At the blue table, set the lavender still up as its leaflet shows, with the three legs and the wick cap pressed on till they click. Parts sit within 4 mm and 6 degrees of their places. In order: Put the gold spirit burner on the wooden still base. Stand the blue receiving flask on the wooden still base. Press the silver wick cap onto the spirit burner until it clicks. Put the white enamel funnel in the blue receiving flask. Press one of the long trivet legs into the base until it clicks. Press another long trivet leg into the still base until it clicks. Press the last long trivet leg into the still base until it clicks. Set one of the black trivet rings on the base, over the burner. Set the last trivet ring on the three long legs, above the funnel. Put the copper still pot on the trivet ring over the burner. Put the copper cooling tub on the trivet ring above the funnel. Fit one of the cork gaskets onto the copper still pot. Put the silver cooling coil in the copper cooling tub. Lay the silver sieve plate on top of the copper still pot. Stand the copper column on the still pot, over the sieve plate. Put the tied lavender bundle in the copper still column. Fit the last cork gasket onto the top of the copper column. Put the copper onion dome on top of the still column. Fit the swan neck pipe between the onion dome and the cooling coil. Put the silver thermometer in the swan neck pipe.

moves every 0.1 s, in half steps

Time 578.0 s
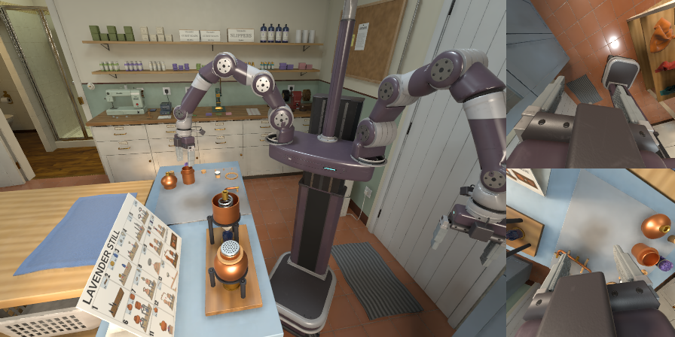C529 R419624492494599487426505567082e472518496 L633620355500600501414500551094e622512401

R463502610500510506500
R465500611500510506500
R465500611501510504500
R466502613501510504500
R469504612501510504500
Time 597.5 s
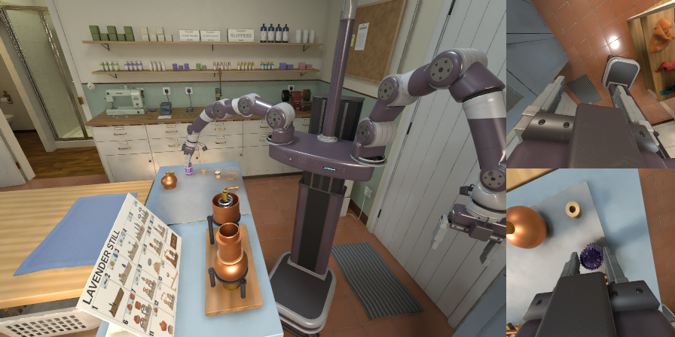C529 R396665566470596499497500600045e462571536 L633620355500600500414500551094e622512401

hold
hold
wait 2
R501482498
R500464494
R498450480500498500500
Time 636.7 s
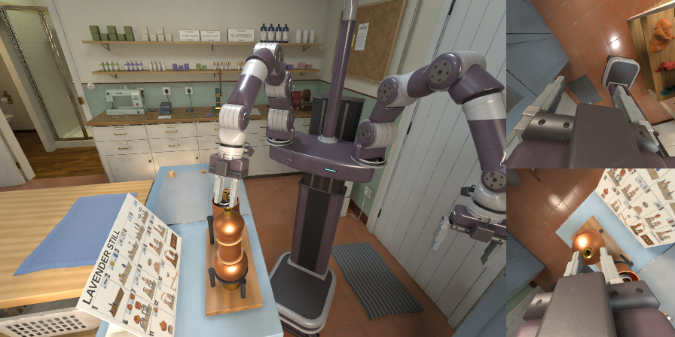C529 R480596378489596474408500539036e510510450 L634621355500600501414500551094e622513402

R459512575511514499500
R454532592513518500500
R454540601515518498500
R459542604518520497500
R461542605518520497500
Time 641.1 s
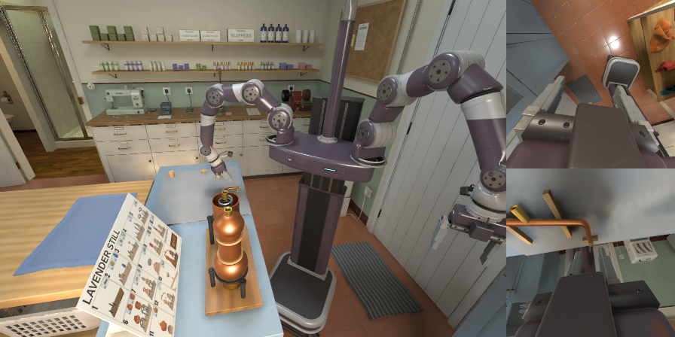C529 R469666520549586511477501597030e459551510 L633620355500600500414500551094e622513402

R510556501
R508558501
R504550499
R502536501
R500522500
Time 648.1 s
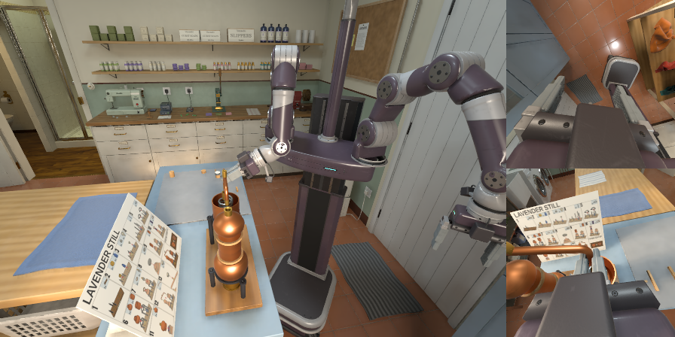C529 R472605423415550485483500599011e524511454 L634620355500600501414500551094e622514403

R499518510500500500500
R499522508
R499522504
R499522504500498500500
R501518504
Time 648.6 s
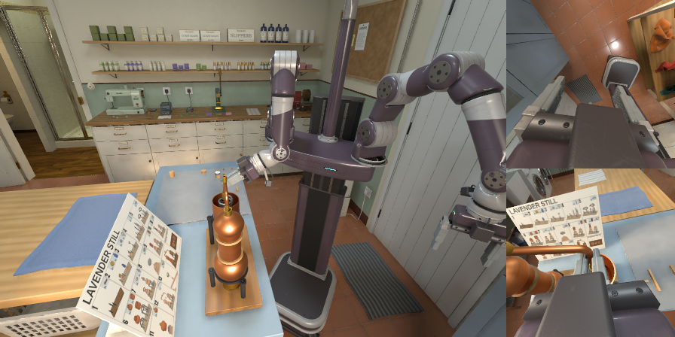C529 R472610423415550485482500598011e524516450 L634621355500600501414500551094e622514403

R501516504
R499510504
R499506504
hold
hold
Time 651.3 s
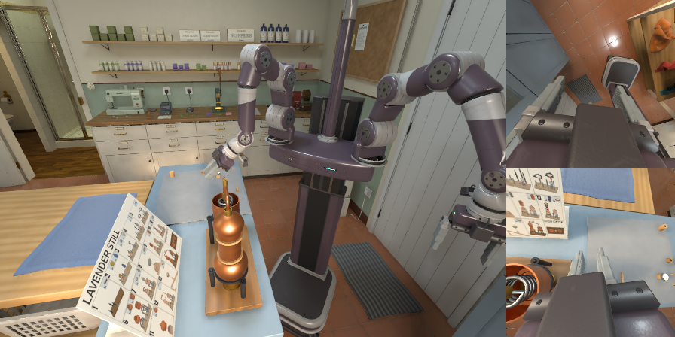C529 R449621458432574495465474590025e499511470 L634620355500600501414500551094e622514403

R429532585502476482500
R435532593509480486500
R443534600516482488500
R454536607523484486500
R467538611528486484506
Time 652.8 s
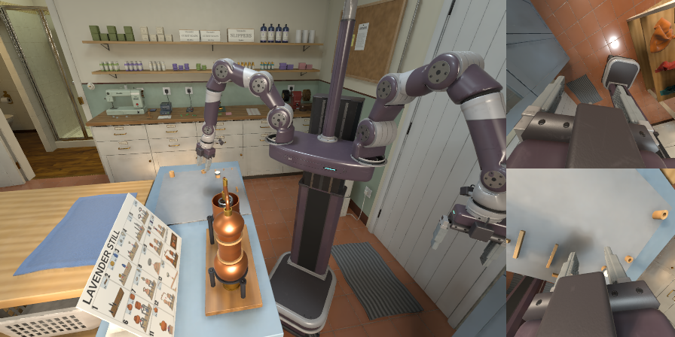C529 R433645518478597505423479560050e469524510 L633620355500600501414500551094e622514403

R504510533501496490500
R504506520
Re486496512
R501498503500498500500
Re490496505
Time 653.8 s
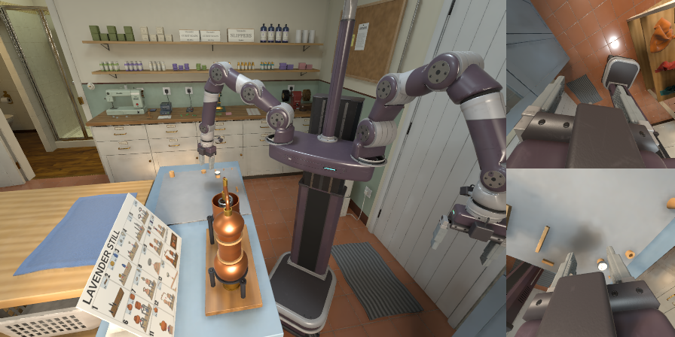C529 R436650531492600502416492554058e464529520 L633620355500600500414500551094e622514403

R529532582491484474500
R529532582488484479500
R524528570488486490500
R519522554484490503500
R515518545479492514500
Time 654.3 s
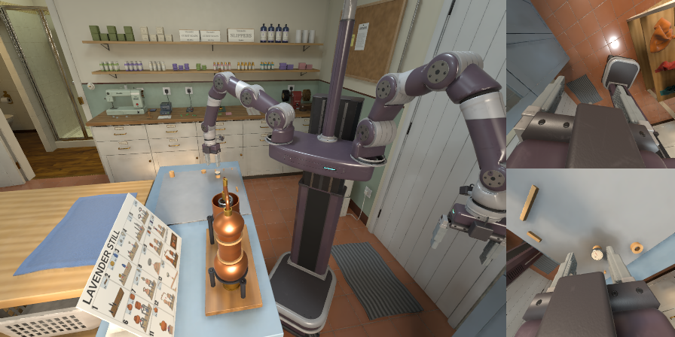C529 R442658549505599490410508543058e466540537 L633620355500600500414500551094e622514403

R515516540475494519500
R513514538476494522500
R510512535483494520500
R510510528491494514500
R509506518496496507500
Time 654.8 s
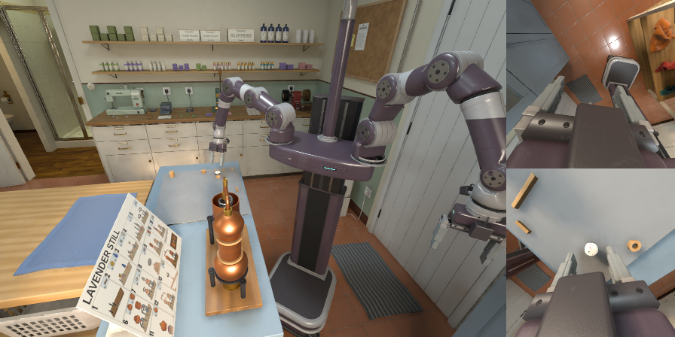C529 R444662559490596473407501537058e475547550 L634620355500600500414500551094e622514403

R505502506
hold
hold
hold
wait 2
R501498496
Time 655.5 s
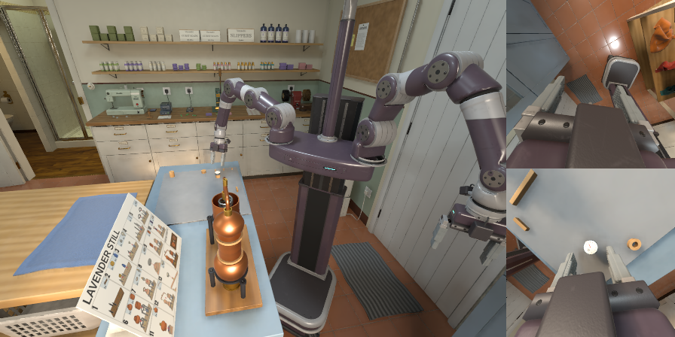C529 R445663559489595472407500536058e475548551 L633620355500600500414500551094e622514403

R502498494
hold
hold
hold
R501508496
R499522491
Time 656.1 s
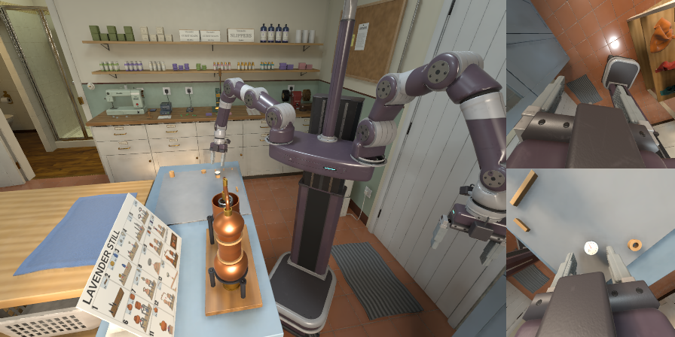C529 R445663559489595472407500536058e475548551 L633620355500600500414500551094e622514403

R497540484
R495552482
R496554486
R498546493
R501532498
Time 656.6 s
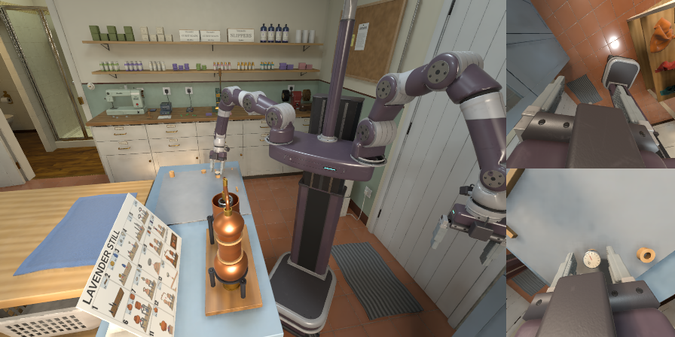C529 R444676555490595472407501536058e472559551 L633620355500600500414500551094e622514403

R503518499
R503508499
hold
hold
R501498498502500501460
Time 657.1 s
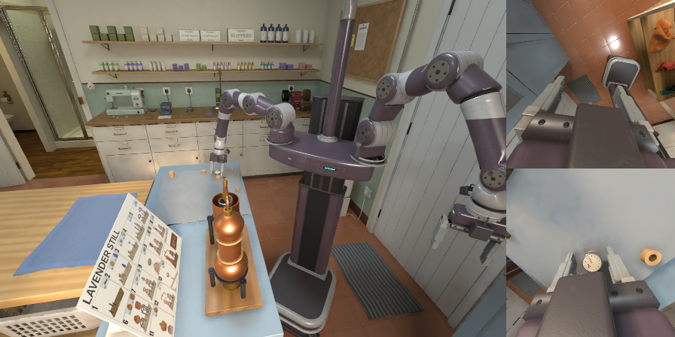C529 R444678555490595472407500536058e472561551 L633620355500600500414500551094e622514403

R501498498500500500460
R502498501500500500460
R502498501500500500490
R501498498500500500490
R501498498500500500490
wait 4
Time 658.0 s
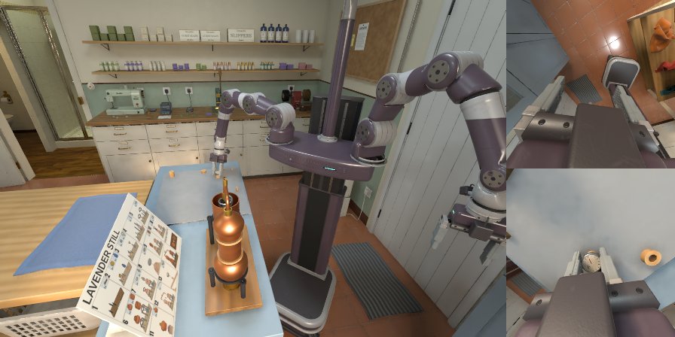C529 R444678555490596472407500536034e472561551 L633620355500600500414500551094e622514403

R502482501
R500464500
R500450494
R496442486
R489438467501500498500
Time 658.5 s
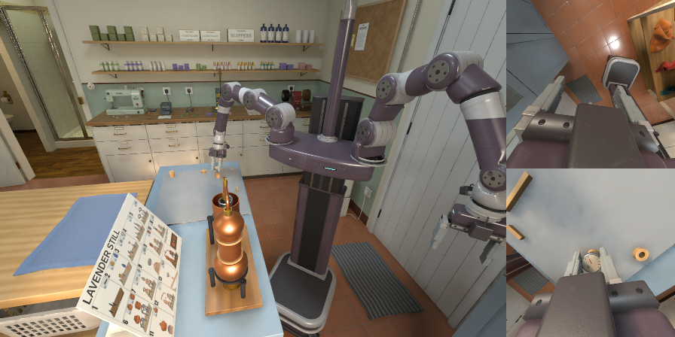C529 R443668554489596473407500537034e472553549 L633620355500600500414500551094e622514403

R481438446503500497500
R478442424503500497500
R476444411503500497500
R476446404503500497500
R478448403503500497500
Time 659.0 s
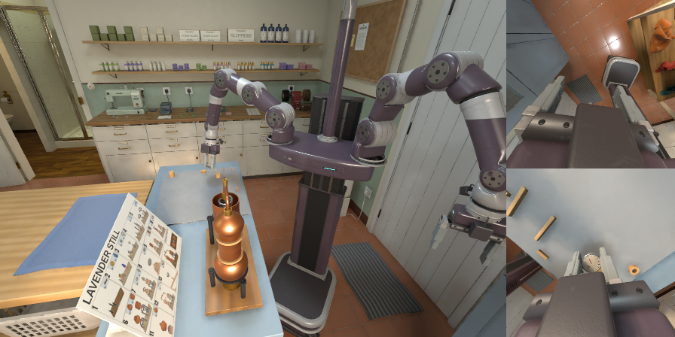C529 R437653533492597477407501537034e467536534 L633620355500600500414500551094e622514403

R483448402503500497500
R487448402503500497500
R492448399
R494448400501500498500
R496448400503500499500
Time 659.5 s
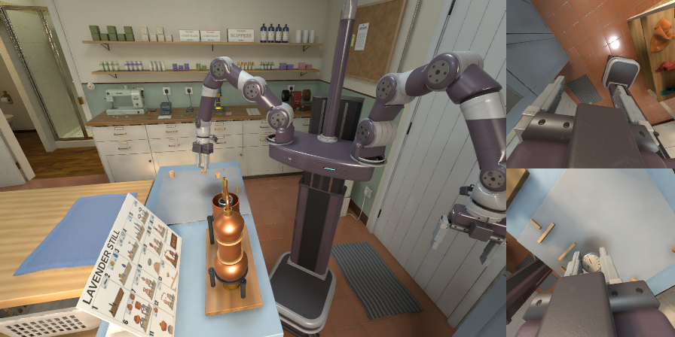C529 R434640507494598481407501538034e466523513 L633620355500600500414500551094e622514403

R500448399
R505448399500502500500
R507448399500502500500
R510448401
R514448402500500500500
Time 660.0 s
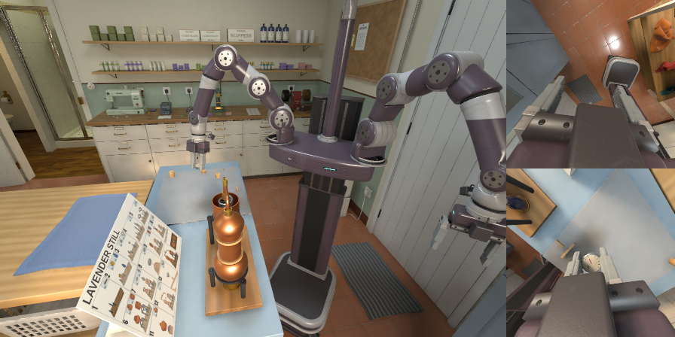C529 R436627481493598483408500539034e473511495 L633620355500600500414500551094e622514403

R519448401499500502500
R521448402
R524448403
R526448403497500501500
R530448405
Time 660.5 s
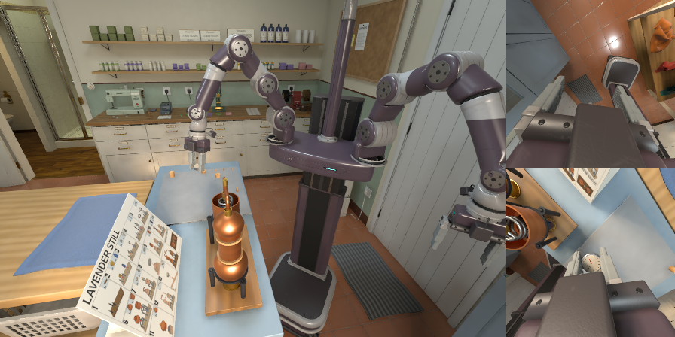C529 R442614456491598483408498539034e485503481 L633620355500600500414500551094e622514403

R534448406497500501500
R538448407496500501500
R540446408496502501500
R543446409496502501500
R547448410494500500500
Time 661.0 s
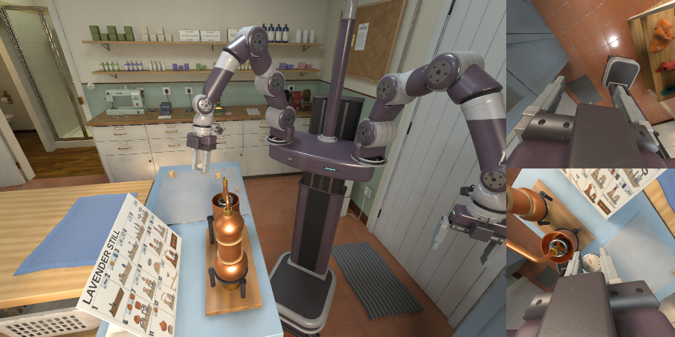C529 R452601432489598481409497541034e498498473 L634620355500600500414500551094e622514403

R551446411
R554446414494500500500
R556446417494500500500
R559446418492500499500
R560448422492500499500
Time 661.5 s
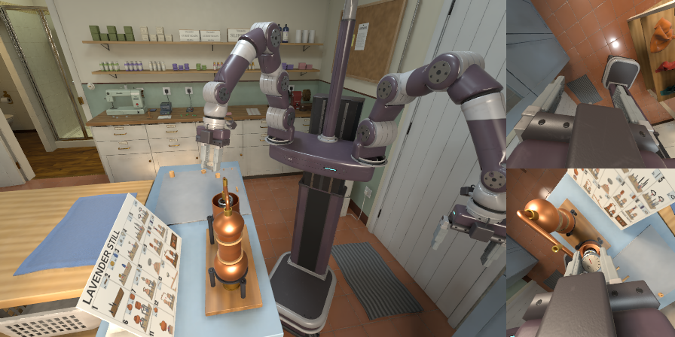C529 R467588410488597477409498541034e508495470 L634620355500600500414500551094e622514403

R558452428494500500500
R550462442494500500500
R539476458
R524496478496500499500
R511510491
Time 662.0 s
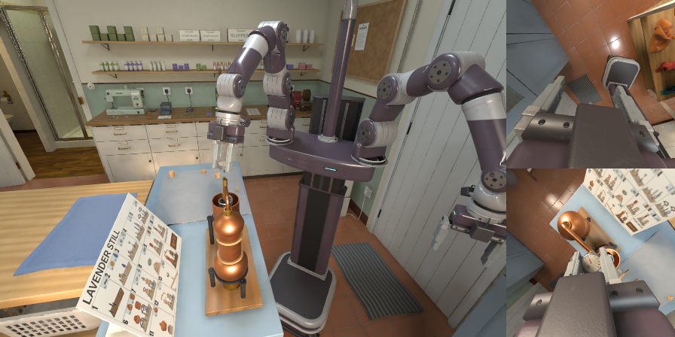C529 R477582398488596474409500541034e513495467 L634621355500600501414500551094e622514403

R503512499
hold
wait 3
R499498504
R498498506
R498498508
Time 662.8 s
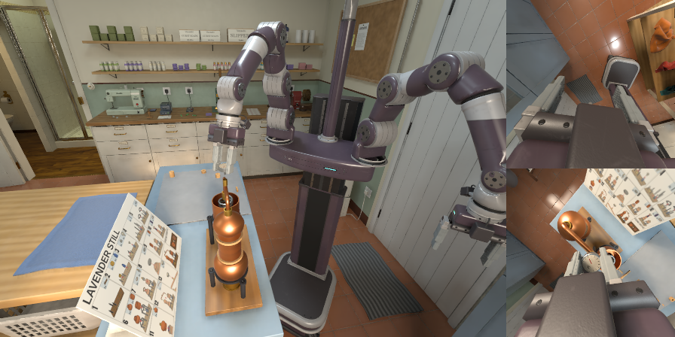C529 R477583398488596473409500541034e513495467 L634620355500600501414500551094e622514403

hold
hold
hold
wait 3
R500510500
R501520498
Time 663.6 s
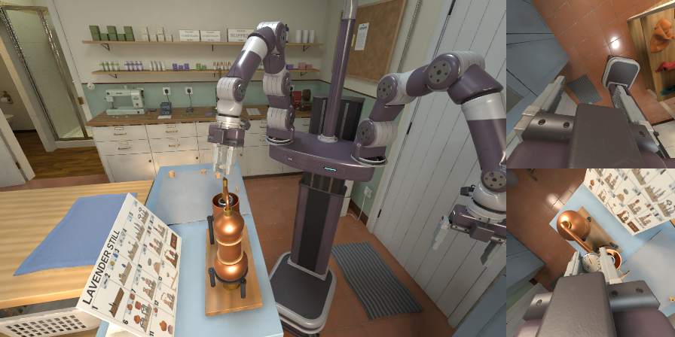C529 R477585398488596474409500541034e513495467 L634620355500600500414500551094e622514403

R501524498
R500522500
R501522503
R501520503
R501516503
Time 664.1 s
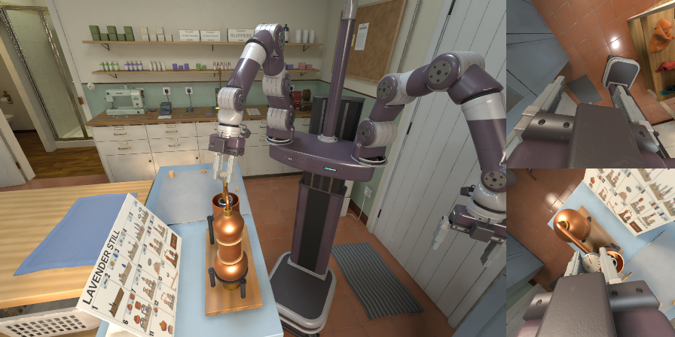C529 R477590398488596473409500541034e511497464 L634620355500600501414500551094e622514403

R501512503
hold
hold
hold
R499500504500500500515
hold
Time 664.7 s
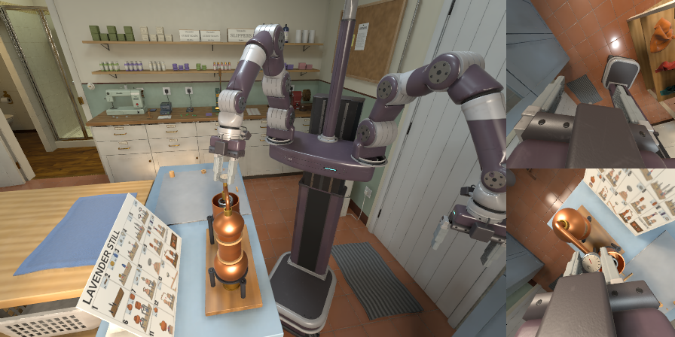C529 R477592398488596473409500541049e511497463 L634620355500600501414500551094e622514403

R499498502
hold
hold
hold
R499484504
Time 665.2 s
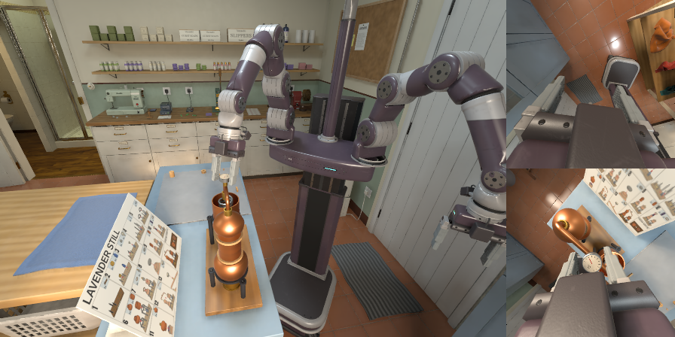C529 R477592398488596474409500541049e511497463 L634620355500600501414500551094e622514403

R498468506
R499460516
R498464533500500500522
R493476563
R488488591500500500540
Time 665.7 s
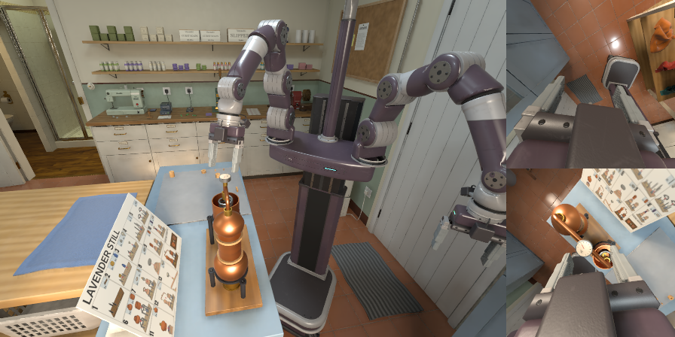C529 R476584406488596473409500541085e514494470 L634621355500600501414500551094e622514403

R487494607500500500523
R486496611
R488496603
R490496591
R494498565
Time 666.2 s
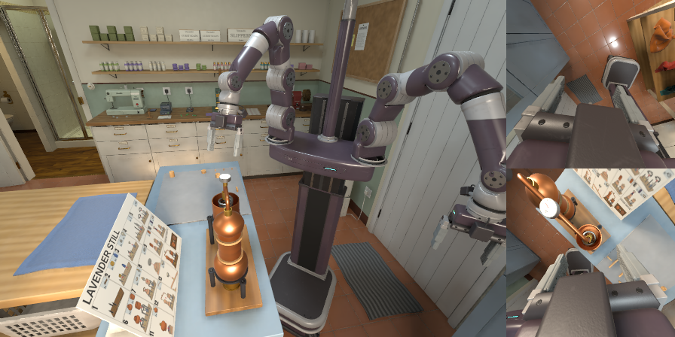C529 R474583432488595472409500541094e520489486 L634620355500600501414500551094e622514403

R496498541
R496500520
R497500510
R499500504
hold
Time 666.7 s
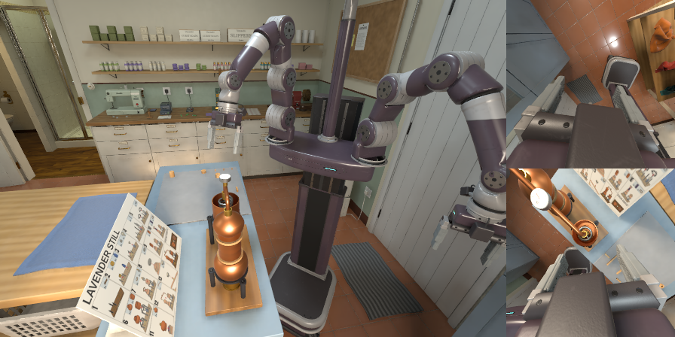C529 R473583435488596473409500541094e522489489 L634620355500600501414500551094e622514403

hold
hold
hold
hold
hold
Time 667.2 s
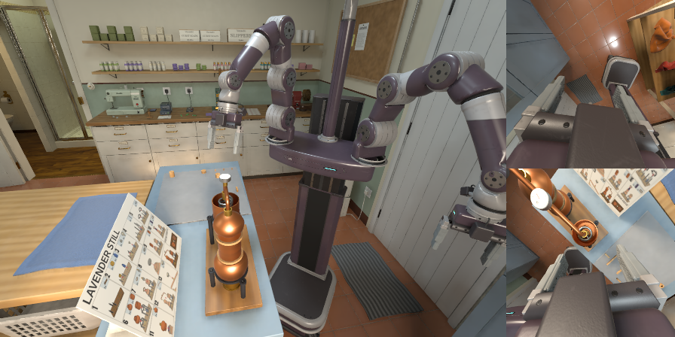C529 R473583435488596473409500541094e522489489 L634620355500600501414500551094e622514403

hold
hold
hold
hold
hold
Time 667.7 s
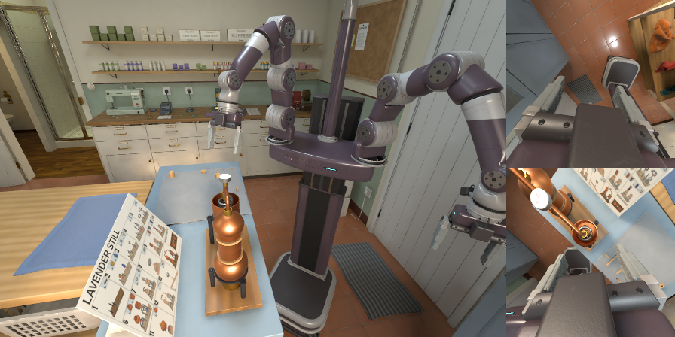C529 R473583435488596473409500541094e522489489 L634620355500600501414500551094e622514403

done
